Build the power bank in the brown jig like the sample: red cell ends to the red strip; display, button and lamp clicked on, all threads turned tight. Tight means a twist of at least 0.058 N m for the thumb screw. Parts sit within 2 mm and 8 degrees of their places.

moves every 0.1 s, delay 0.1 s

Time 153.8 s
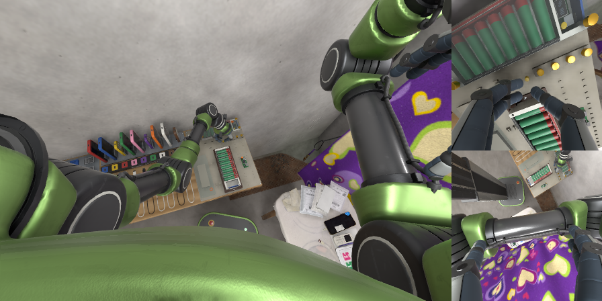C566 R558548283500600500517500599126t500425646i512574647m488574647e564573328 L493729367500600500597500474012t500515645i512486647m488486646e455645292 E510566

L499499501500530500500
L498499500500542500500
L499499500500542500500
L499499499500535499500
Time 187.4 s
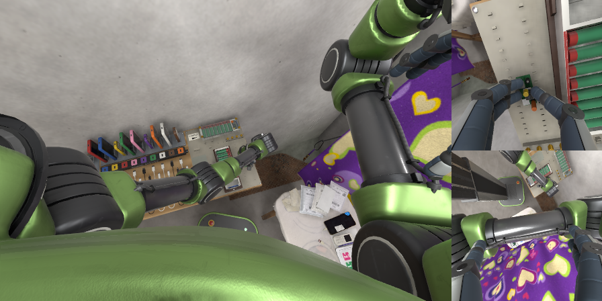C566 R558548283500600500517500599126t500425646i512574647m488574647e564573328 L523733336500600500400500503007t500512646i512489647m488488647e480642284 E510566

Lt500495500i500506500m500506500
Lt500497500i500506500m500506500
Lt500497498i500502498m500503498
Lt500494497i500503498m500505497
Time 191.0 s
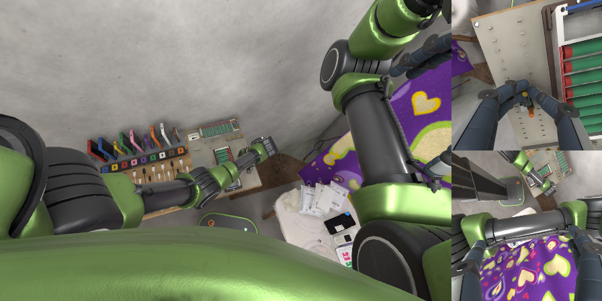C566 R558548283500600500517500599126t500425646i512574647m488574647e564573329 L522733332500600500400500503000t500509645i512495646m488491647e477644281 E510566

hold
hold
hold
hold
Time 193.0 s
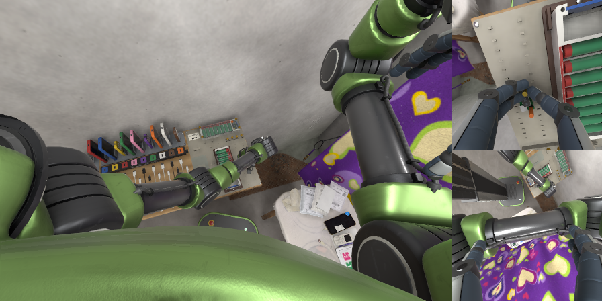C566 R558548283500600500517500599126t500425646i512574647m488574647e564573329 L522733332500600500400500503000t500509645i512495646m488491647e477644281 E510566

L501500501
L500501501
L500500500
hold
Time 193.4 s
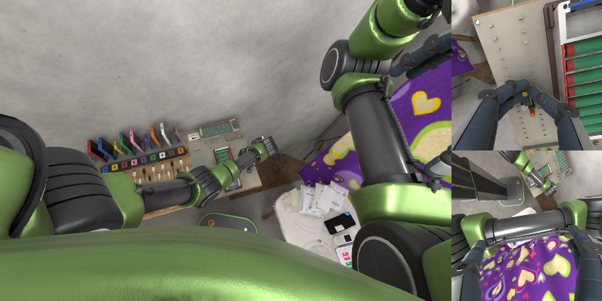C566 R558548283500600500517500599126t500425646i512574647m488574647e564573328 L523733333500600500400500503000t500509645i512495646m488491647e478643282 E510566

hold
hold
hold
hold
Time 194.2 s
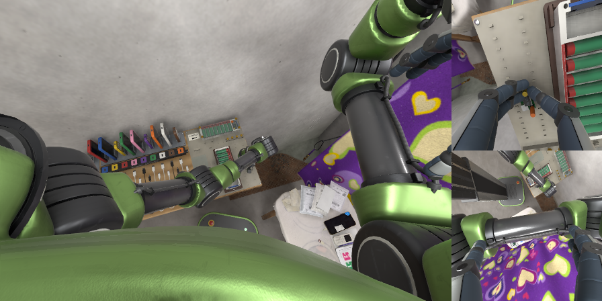C566 R558548283500600500517500599126t500425646i512574647m488574647e564573329 L523733333500600500400500503000t500509645i512495646m488491647e478643282 E510566

hold
hold
hold
hold
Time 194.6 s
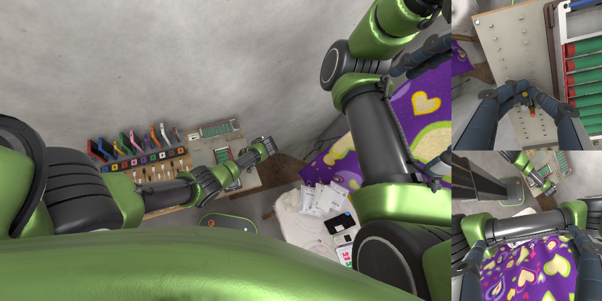C566 R558548283500600500517500599126t500425646i512574647m488574647e564573329 L523733333500600500400500503000t500509645i512495646m488491647e478643282 E510566

L499500499
hold
hold
hold
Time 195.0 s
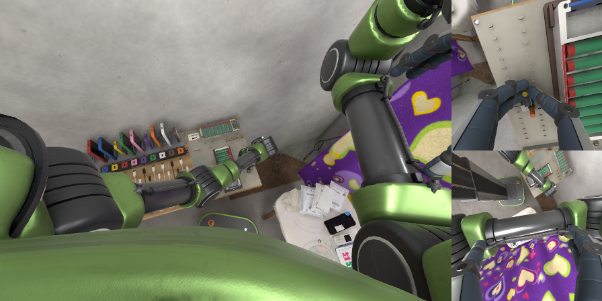C566 R558548283500600500517500599126t500425646i512574647m488574647e564573329 L523733333500600500400500503000t500509645i512495646m488491647e478643282 E510566

hold
hold
hold
hold
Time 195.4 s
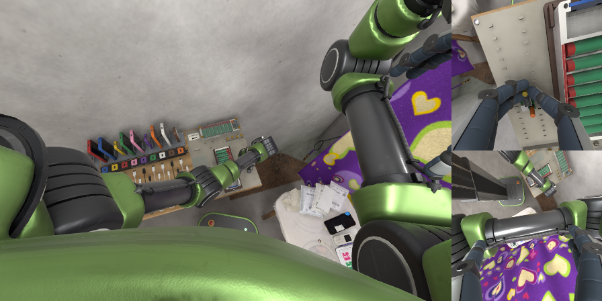C566 R558548283500600500517500599126t500425646i512574647m488574647e564573329 L523733333500600500400500503000t500509645i512495646m488491647e478643282 E510566

hold
hold
L498500499
L498501499
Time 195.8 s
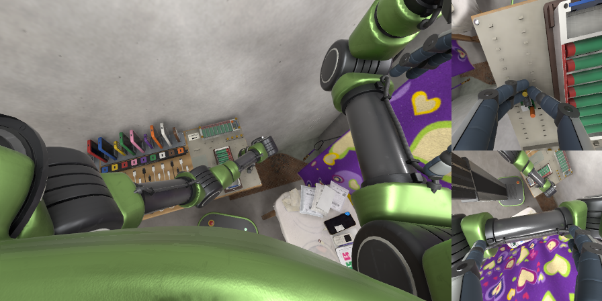C566 R558548283500600500517500599126t500425646i512574647m488574647e564573329 L522733333500600500400500503000t500509645i512495646m488491647e478643282 E510566

L498502499
L499502499
L500502500
hold
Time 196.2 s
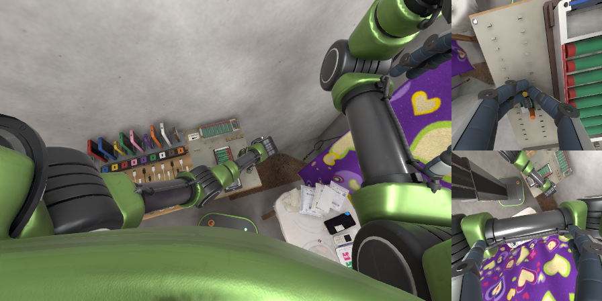C566 R558548283500600500517500599126t500425646i512574647m488574647e564573329 L523734333500600500400500503000t500509646i512495646m488492646e478643282 E510566

L499502499
Li500501500
Lt500496499m500505499
Lt500495498
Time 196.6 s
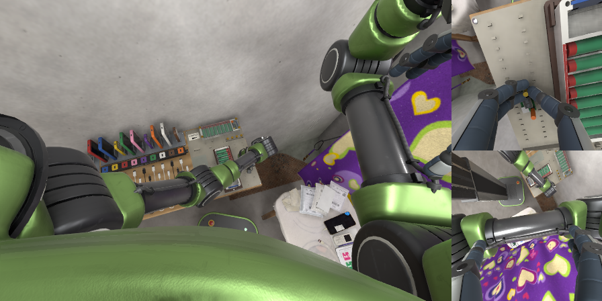C566 R558548284500600500517500599126t500425646i512574647m488574647e564573329 L523734333500600500400500503000t500510646i512495646m488492646e479643282 E510566

Li500501499m500505498
hold
hold
hold
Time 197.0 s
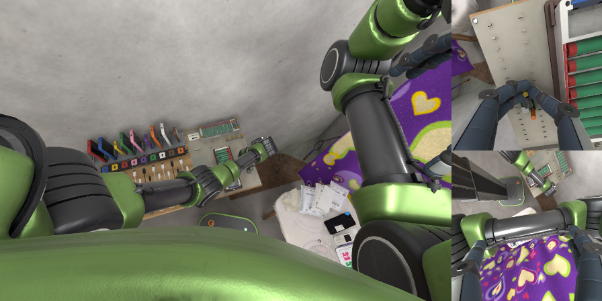C566 R558548284500600500517500599126t500425646i512574647m488574647e564573329 L523734333500600500400500503000t500509646i512496645m488492646e479643282 E510566

Lt500497499m500503499
L498500499t500499500m500501500
Lt500501500i500499500m500499500
Lt500503500i500497500m500497500
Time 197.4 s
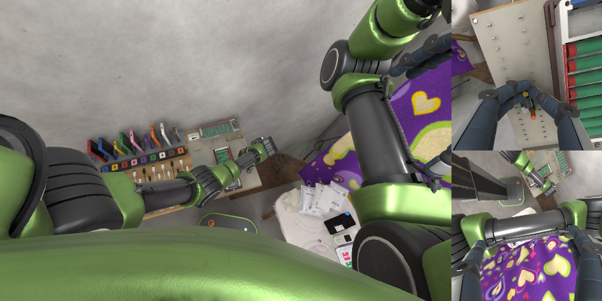C566 R558548284500600500517500599126t500425646i512574647m488574647e564573329 L522734333500600500400500503000t500510646i512496645m488491646e478643282 E510566

L499499499t500504499i500495500m500496500
L499498499t500505500i500493501m500494501
L500496499i500493501m500494501
L499494499t500502500i500495501m500497500
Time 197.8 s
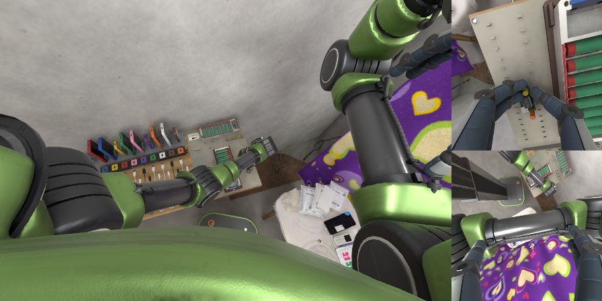C566 R558548283500600500517500599126t500425646i512574647m488574647e564573328 L522734333500600500400500503010t500515646i512490645m488486646e478643282 E510566

L499493499i500496501m500499500
L499493499
hold
hold
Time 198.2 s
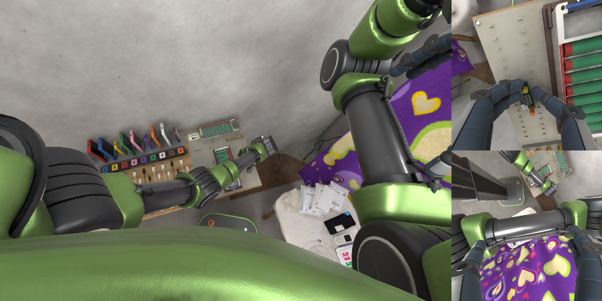C566 R558548283500600500517500599126t500425646i512574647m488574647e564573329 L522732333500600500400500503013t500516645i512486646m488485646e478644281 E510566

hold
hold
hold
L499499499
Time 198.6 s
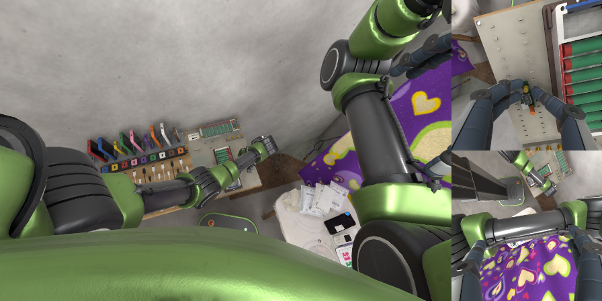C566 R558548283500600500517500599126t500425646i512574647m488574647e564573328 L522732333500600500400500503013t500516645i512486646m488485646e478644281 E510566

hold
L500498499
L503496500500499498500
L507493502500499496500
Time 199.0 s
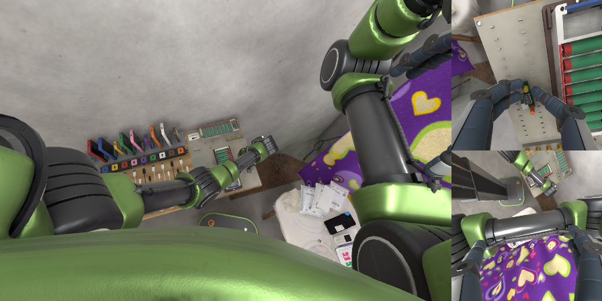C566 R558548283500600500517500599126t500425646i512574647m488574647e564573329 L523731333501600500400501503013t500516645i512486646m488485646e478644281 E510566

L510493503500498494500
L511494503500497494500
L508496501
hold
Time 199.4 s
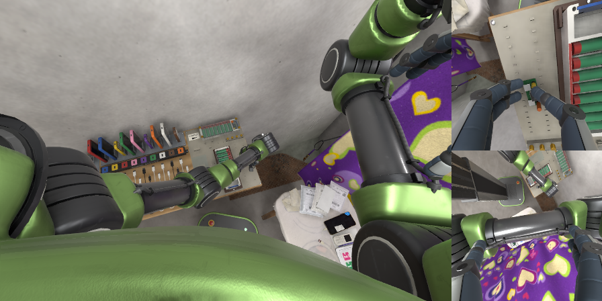C566 R558548283500600500517500599126t500425646i512574647m488574647e564573329 L527729334507600500400507500013t500516645i512486646m488485646e477644281 E510566

hold
hold
hold
hold
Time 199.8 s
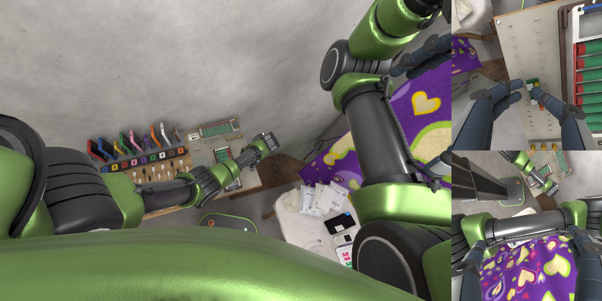C566 R558548283500600500517500599126t500425646i512574647m488574647e564573329 L527729334507600500400507500013t500516645i512486646m488485646e478644282 E510566

hold
L498502499
L498505499
L498507499
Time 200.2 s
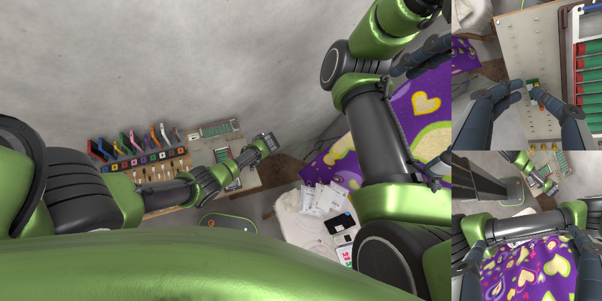C566 R558548283500600500517500599126t500425646i512574647m488574647e564573329 L527730334507600500400507500013t500516645i512486646m488485646e478644282 E510566

L498507498
L497506498
L496508497
L496509497
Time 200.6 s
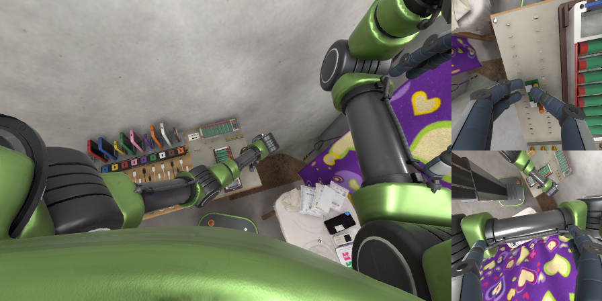C566 R558548284500600500517500599126t500425646i512574647m488574647e564573329 L526731334507600500400507500010t500513644i512486646m488485646e478644282 E510566

L496510496t500504502
L496511496
L496513495t500507504
Lt500509504
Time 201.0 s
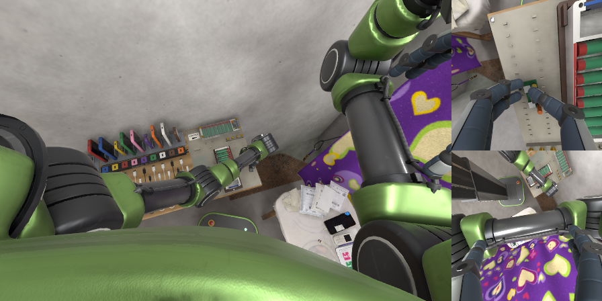C566 R558548284500600500517500599126t500425646i512574647m488574647e564573329 L526732334507600501400507500007t500510642i512486646m488485646e478644283 E510566

Lt500510505
Lt500512506
Lt500514507
Lt500515507
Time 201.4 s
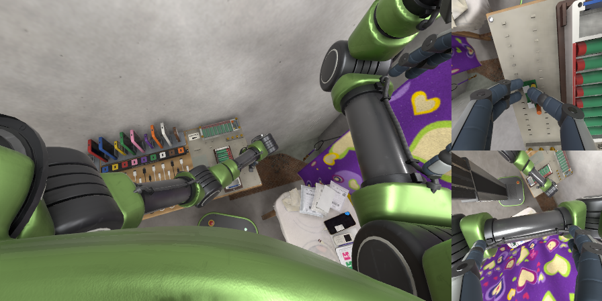C566 R558548284500600500517500599126t500425646i512574647m488574647e564573329 L526732335506600501400506500007t500510642i512486646m488485646e478644283 E510566

Lt500516507
Lt500516507
L496515496t500517507
L495516496
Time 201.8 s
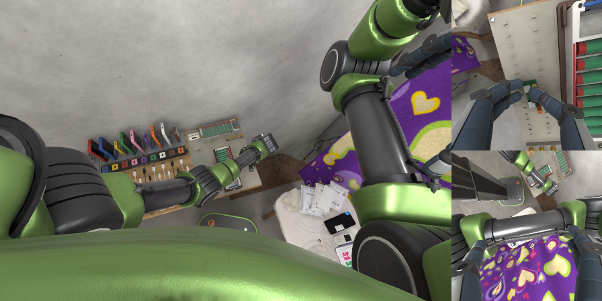C566 R558548284500600500517500599126t500425646i512574647m488574647e564573330 L526732335506600501400506500009t500512644i512486646m488485646e478644283 E510566

L495518495t500518506
L495519495t500519506
Lt500520506
L495519495t500521507
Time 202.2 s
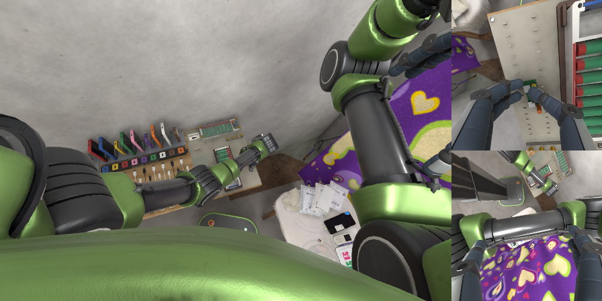C566 R558548284500600500517500599126t500425646i512574647m488574647e564574330 L526732335506600501400506500008t500511644i512486646m488485646e479643284 E510566

Lt500522507
Lt500523507
Lt500524507
hold
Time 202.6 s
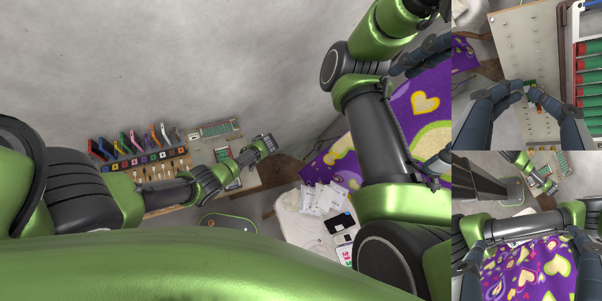C566 R558548284500600500517500599126t500425646i512574647m488574647e564574330 L526732335506600501400506500009t500511644i512486646m488485646e479643284 E510566

Lt500525507
L495516495
L495510495t500525507
L496501496t500525507
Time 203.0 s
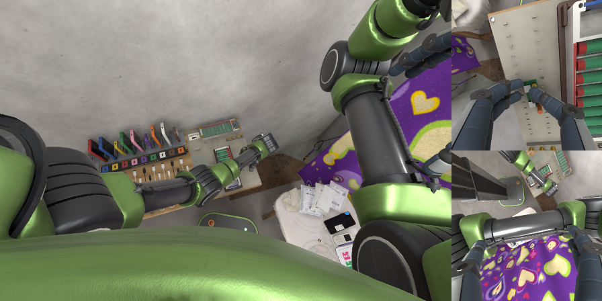C566 R558548284500600500517500599126t500425646i512574647m488574647e564573330 L526731335507600501400507500011t500514645i512486646m488485646e478643283 E510566

L496489497t500525506
L497477498500500498500t500523505
L500466501502500496500t500502500
L502460500505500494500t500485496
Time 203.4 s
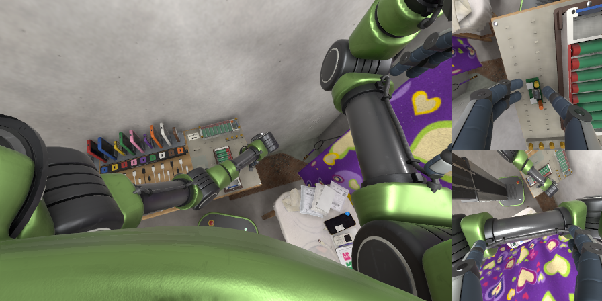C566 R558548283500600500517500599126t500425646i512574647m488574647e564573328 L526723333509600501400509500030t500532650i512486646m488485646e474646279 E510566

L502460500509500491500t500482495
L499467502510497490500t500487496
L495478508509492490500
L488499517503483495500
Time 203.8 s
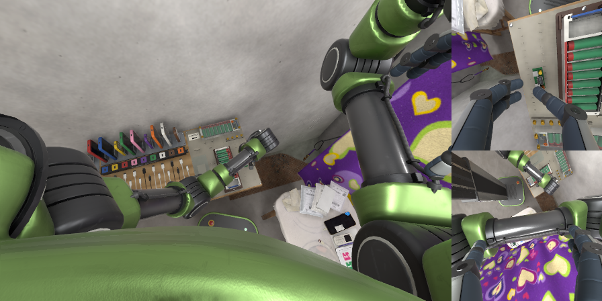C566 R558548283500600500517500599126t500425646i512574647m488574647e564573329 L526714335518598511402518498014t500517645i512486646m488485646e467649274 E510566

L480522528495472501500t500499500
L478534530488469507500
L482533525485474511500
L488522515486484510500
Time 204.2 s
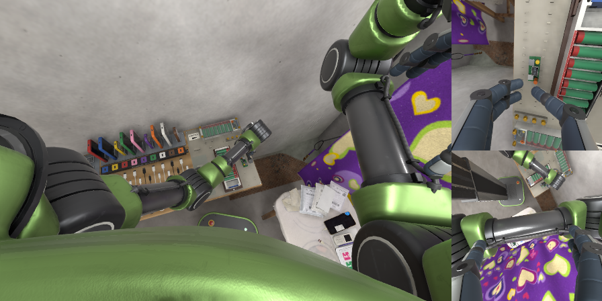C566 R558548284500600500517500599126t500425646i512574647m488574647e564573329 L520722344510599506407512466013t500516645i512486646m488485646e473644285 E510566

hold
hold
L498500498
hold
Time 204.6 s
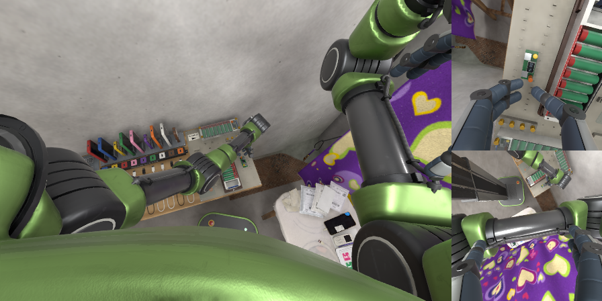C566 R558548283500600500517500599126t500425646i512574647m488574647e564573328 L518725345505600499409504459013t500516645i512486646m488485646e477640291 E510566

hold
hold
hold
hold
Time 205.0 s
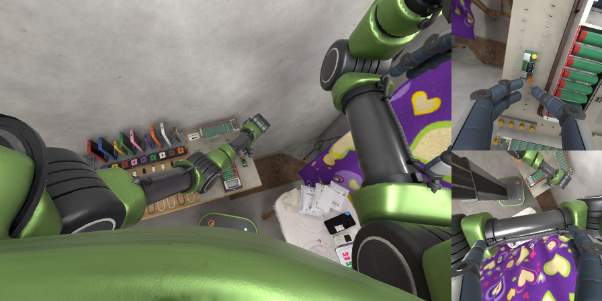C566 R558548283500600500517500599126t500425646i512574647m488574647e564573328 L518725346505600499409504460013t500516645i512486646m488485646e478640292 E510566

hold
hold
hold
L499504498
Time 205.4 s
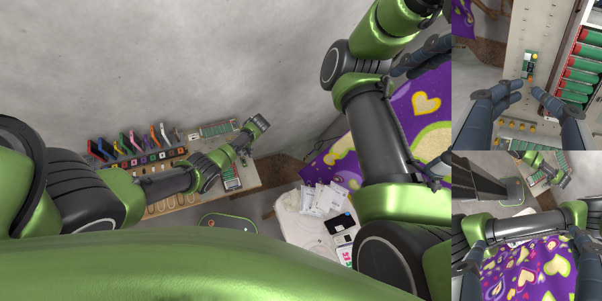C566 R558548283500600500517500599126t500425646i512574647m488574647e564573329 L518725346505600500409504460013t500516645i512486646m488485646e477640292 E510566

L498510498500500501500
L498516498
L498518498
L498515498
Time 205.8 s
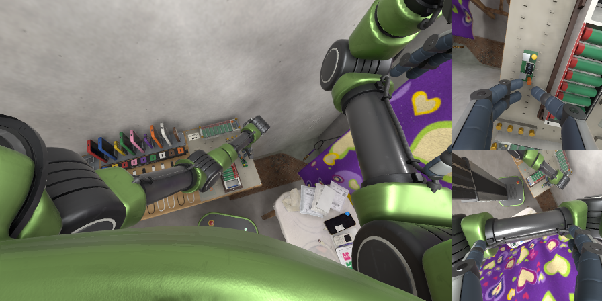C566 R558548283500600500517500599126t500425646i512574647m488574647e564573328 L518730345504600499409503460013t500516645i512486646m488485646e479638293 E510566

L499510498
hold
hold
hold
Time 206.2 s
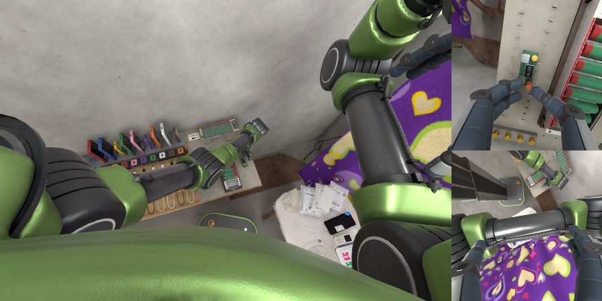C566 R558548283500600500517500599126t500425646i512574647m488574647e564573328 L518732345504600499409503460013t500516645i512486646m488485646e480637294 E510566

L499500499
hold
hold
hold
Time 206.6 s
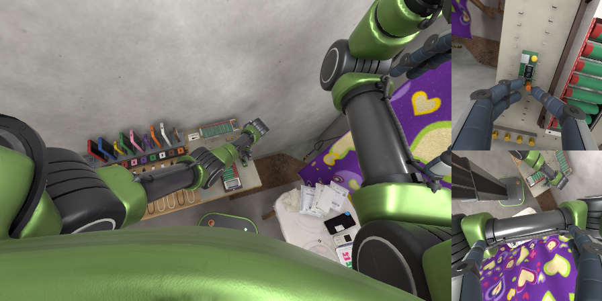C566 R558548283500600500517500599126t500425646i512574647m488574647e564573328 L518733345504600499409503460013t500516645i512486646m488485646e480637295 E510566

Lt500497500i500502500m500503500
L498498498500499499500t500495500i500504500m500504500
Lt500495500m500504500
L498499498t500495500i500504500m500504500
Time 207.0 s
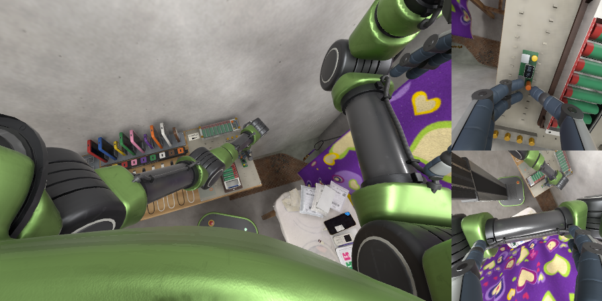C566 R558548283500600500517500599126t500425646i512574647m488574647e564573328 L518732345505600499409504459005t500511645i512489646m488489646e480638294 E510566

Lt500495500i500504500m500504500
Lt500500499i500499500m500505500
Lt500501500m500505500
Lt500497499i500502499m500500499
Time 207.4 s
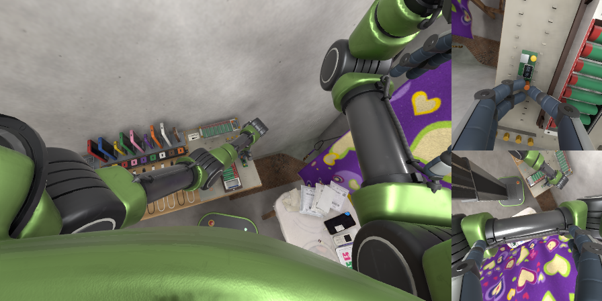C566 R558548283500600500517500599126t500425646i512574647m488574647e564573328 L518733345505600499409504459002t500510645i512489646m488494646e480638294 E510566

Lt500493498i500505499m500501499
L499498499t500490496i500508498m500504498
L499495499t500491496i500509497m500505498
L499491499i500510496
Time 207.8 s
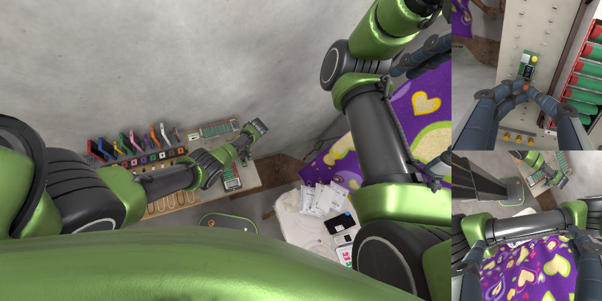C566 R558548283500600500517500599126t500425646i512574647m488574647e564573328 L518732345505600499409504459000t500506644i512489647m488496645e479638294 E510566

L499486499502500499500
L499481499504500497500i500511496
L498477498508500494500
L498475497511501491500
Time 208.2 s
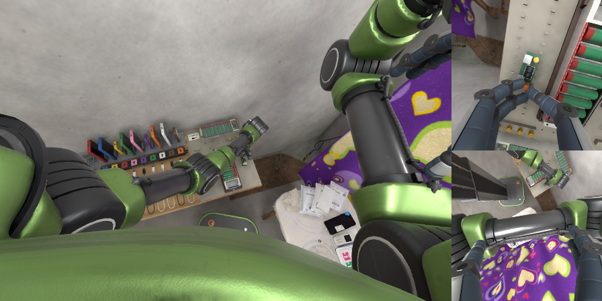C566 R558548283500600500517500599126t500425646i512574647m488574647e564573328 L518727345508600503409508459000t500506644i512489647m488496645e475642288 E510566

L497477494512504491500
L496480490510509494500
L496486484506519500500
L496492478501529506500
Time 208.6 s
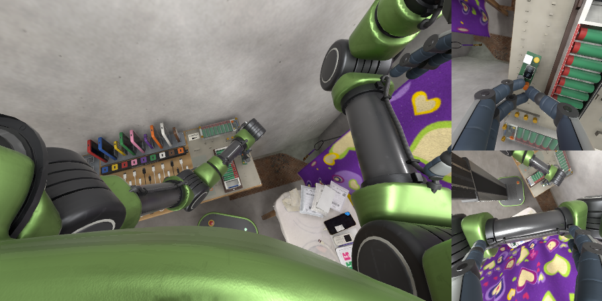C566 R558548283500600500517500599126t500425646i512574647m488574647e564573329 L517719342516598513405519474000t500506644i512489647m488496645e467649278 E510566

L496496474495536511500
L495498472492539513500
L495499470492541512500
L494500469494541509500t500494498i500511495
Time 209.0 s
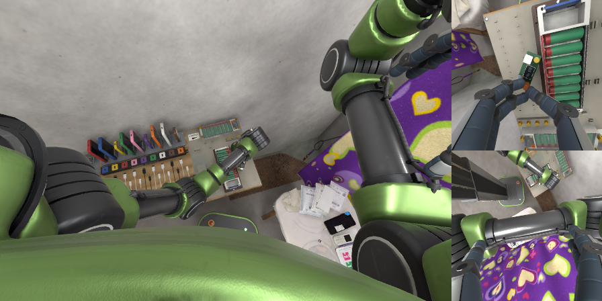C566 R558548284500600500517500599126t500425646i512574647m488574647e564573328 L515719334507600502401506512000t500506644i512489647m488497645e465650273 E510566

L494500469496541505500
L493499469498541502500
L493499469499542501500
L493499469500541500500
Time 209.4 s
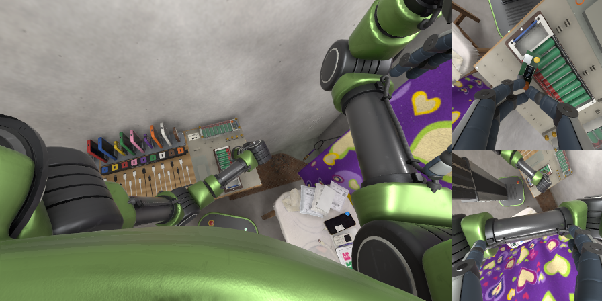C566 R558548283500600500517500599126t500425646i512574647m488574647e564573329 L514719323501600496418503557000t500507645i512490647m488497645e458653264 E510566

L494500470500540500500
L494501472499537499500
L495503478499529499500
L497504485500519499500
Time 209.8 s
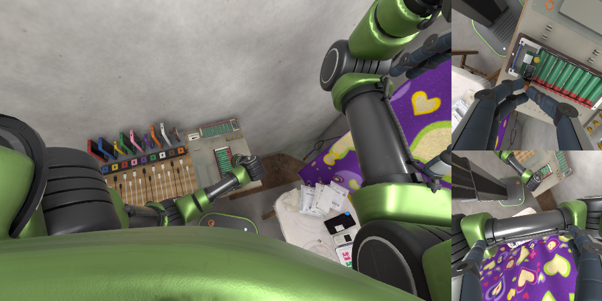C566 R558548284500600500517500599126t500425646i512574647m488574647e564573329 L512719314500600495450504587000t500507645i512490647m488497645e447654256 E510566

L498504492500510500500
L499502496500504500500
hold
hold
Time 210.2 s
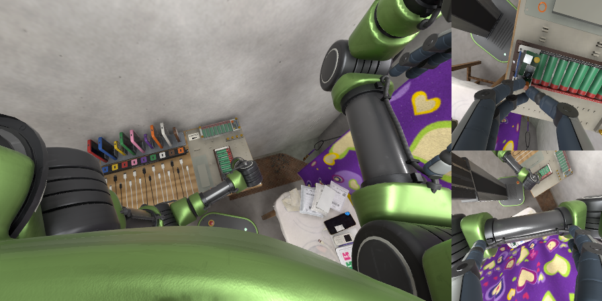C566 R558548284500600500517500599126t500425646i512574647m488574647e564573329 L511720312500600495458504591000t500507645i512490647m488497645e445654255 E510566

hold
hold
hold
hold
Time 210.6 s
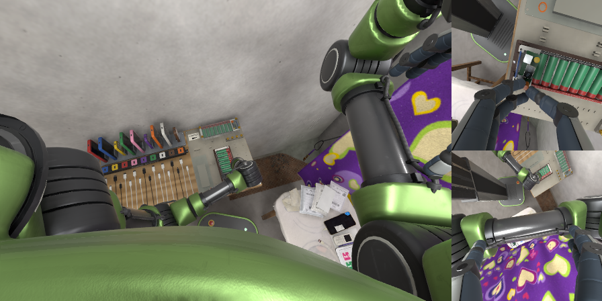C566 R558548284500600500517500599126t500425646i512574647m488574647e564573329 L511720312500600495458504591000t500507645i512490647m488497645e445654255 E510566

hold
hold
hold
hold
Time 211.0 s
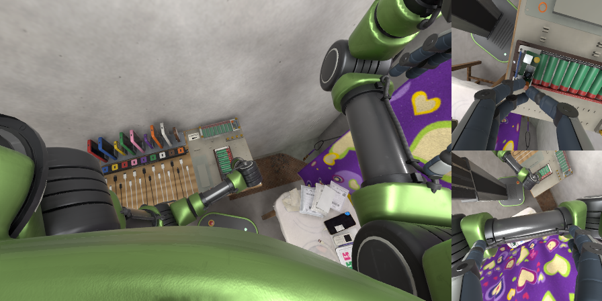C566 R558548284500600500517500599126t500425646i512574647m488574647e564573329 L511720312500600495458504591000t500507645i512490647m488497645e445654255 E510566

hold
hold
hold
hold
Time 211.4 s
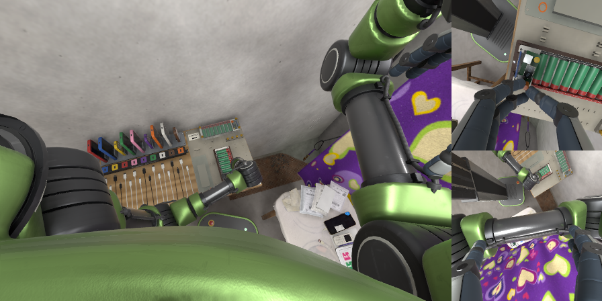C566 R558548284500600500517500599126t500425646i512574647m488574647e564573329 L511720312500600495458504591000t500507645i512490647m488497645e445654255 E510566

hold
hold
L499499499500499494500
L499499498500498489500
